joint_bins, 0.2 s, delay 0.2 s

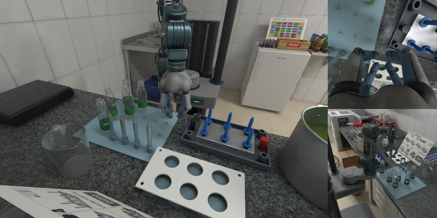R joints 25 -49 -2 115 -2 62 -35, 501 75 147, 6 5 -100, 46 88 7, 29, tips 0 -24 157, 25 0 157, 0 24 157, -24 0 157. Torso joints 543. Base. Camera 978 228 484, -77 -32 -55, -39 92 1

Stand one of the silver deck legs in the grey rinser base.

125 145 149 93 130 146 118 47 128 128 128 128 128 128 128 128 128 128 128 128 128 128 128 128
